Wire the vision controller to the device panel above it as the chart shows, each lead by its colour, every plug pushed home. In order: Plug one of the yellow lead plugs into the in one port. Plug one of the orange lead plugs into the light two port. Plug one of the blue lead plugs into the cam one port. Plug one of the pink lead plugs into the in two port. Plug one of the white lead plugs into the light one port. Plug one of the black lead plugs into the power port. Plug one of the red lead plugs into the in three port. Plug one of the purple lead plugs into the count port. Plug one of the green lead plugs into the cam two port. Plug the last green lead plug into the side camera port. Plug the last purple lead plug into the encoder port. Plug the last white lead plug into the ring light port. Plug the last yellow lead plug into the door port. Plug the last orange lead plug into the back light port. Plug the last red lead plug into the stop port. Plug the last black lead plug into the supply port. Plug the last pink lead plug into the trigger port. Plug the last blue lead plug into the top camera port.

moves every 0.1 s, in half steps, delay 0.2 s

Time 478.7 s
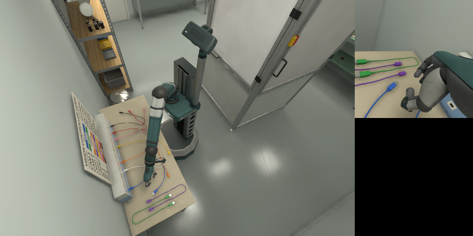C558 R459792306507598482466486407018t517524606i517569608m506544574e476692411

R493528451494444567500
R491534450493446569500
R491542450494448571500
R487550447495454569500
R487554447494460565500
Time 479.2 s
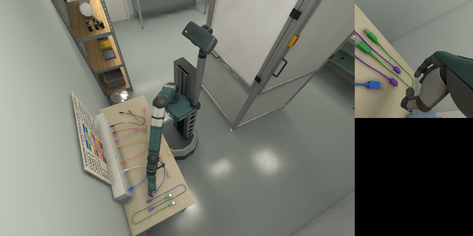C558 R456800292459586469530480407018t517524606i517569608m506544574e477706402

R490550454495468553500
R493540466497478540500
R495522483498488522500
R500508496499496507500
hold
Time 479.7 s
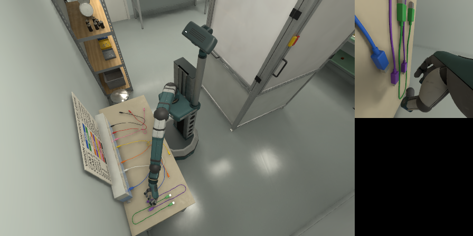C558 R452811279436559450561500421018t517524606i517569608m506544574e477722395

hold
R500514500t500501500
R498528501t500503499i501497499
R499534503t500502500i500498500
R501532502t500504499i501496499m500500499
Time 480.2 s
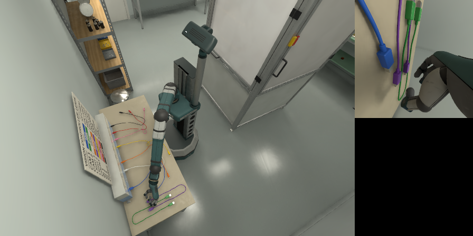C558 R452813279436558449562500421017t517524606i517569607m506544574e477725394

R502526499t500500501i500500501m500500501
R500520500t500503499i500497499m500500499
Rt500499501i500501501m500500501
hold
hold
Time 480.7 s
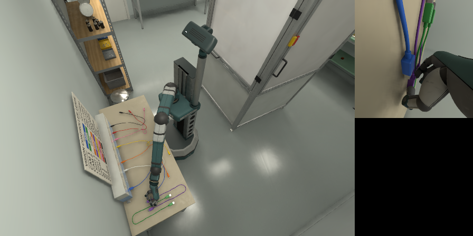C558 R452820279436558450562500421012t517528606i517566607m506544574e477729393

hold
R500500500t500505500i500495500
hold
Ri500495500
Ri500495500
Rt500501500i501495500
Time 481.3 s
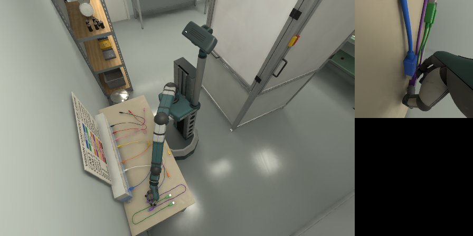C558 R452820279436558449562500421008t517531607i518563608m506544575e477729393

Rt500498499i500499499
Rt501502498i501497498m500500498
Rt501506496i501494496m500500497
Rt501507497m500500497
Rt500508497i501492497m500500497
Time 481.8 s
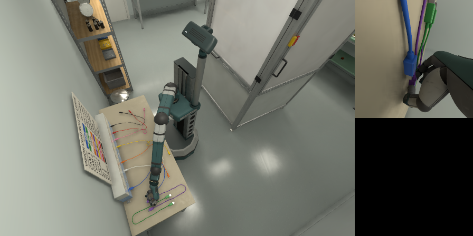C558 R452820279436558449562500421005t518531606i518559607m506544573e477729393

Rm500500497
Rm500500497
Rt501508496m500500497
R500496500t501511494i502489494m500500497
R500488500t501512493i502488493m500500497
